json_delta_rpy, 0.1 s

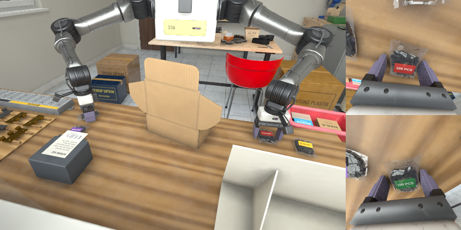R 484 -358 16, 0 0 -100, -80 -60 0, 74. L 507 362 15, 0 0 -100, -2 -100 0, 73. Base. Camera 1151 102 480, -83 -12 -54, -15 99 1

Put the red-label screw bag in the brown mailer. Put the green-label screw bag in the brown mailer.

{"right": {"position": {"x": 0.0, "y": 0.1, "z": -0.3}, "rotation": {"roll": -0.2, "pitch": 0.1, "yaw": 0.0}, "grip": 0.36}, "left": {"rotation": {"roll": 0.0, "pitch": 0.0, "yaw": 0.2}, "grip": 0.36}}
